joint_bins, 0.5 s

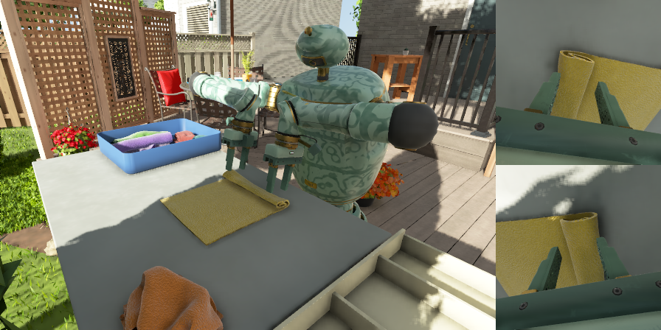R joints 122 29 -96 125 -124 103 149, 464 -80 859, 21 0 -98, -97 -9 -21, 50. L joints 123 35 -97 129 120 -103 37, 458 111 859, 21 1 -98, 98 3 21, 49. Torso joints 150. Base. Camera 975 620 1232, -58 -72 -39, -78 62 1

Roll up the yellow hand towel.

114 126 117 136 107 121 144 104 112 126 118 137 99 134 139 103 128 128 128 128
